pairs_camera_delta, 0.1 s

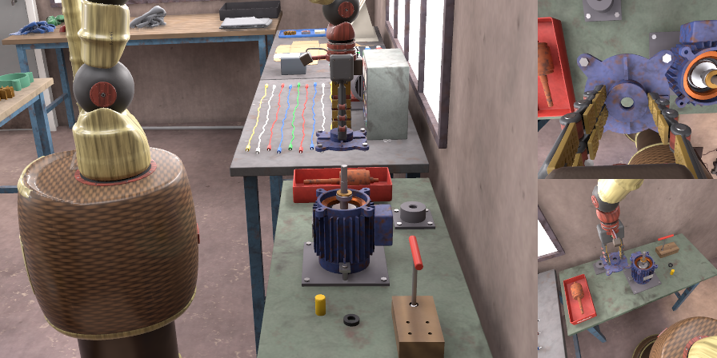R 172 -122 1603, 5 92 39, -8 39 -92, 53. Base. Camera 796, -5 -92 -39

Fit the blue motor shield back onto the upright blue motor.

position x=-5 y=+1 z=-55 rotation rx=-0.1 ry=+0.3 rz=+0.2 grip=-9 | base forward=+0 left=+0 turn_left=+0.0
